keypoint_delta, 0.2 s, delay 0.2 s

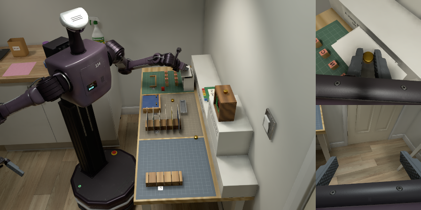R -588 800 596, 81 46 -36, -28 -25 -93, 110. L 140 923 1576, 54 63 55, 72 0 -70, 19. Base. Camera 1879, -3 61 79, 100 5 0

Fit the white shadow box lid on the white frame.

R501500500499499501499499501 L518522523487499514514499488 B500500500
